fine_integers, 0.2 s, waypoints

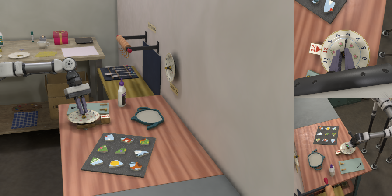R 631 224 71, 19 -46 -87, -93 -37 0, 10. Base. Camera 549 -1207 744, 24 89 -39, 97 -26 1
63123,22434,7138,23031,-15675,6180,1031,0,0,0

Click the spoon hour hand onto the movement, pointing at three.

63265,22189,6138,23007,-15730,6095,688,-1,8,0
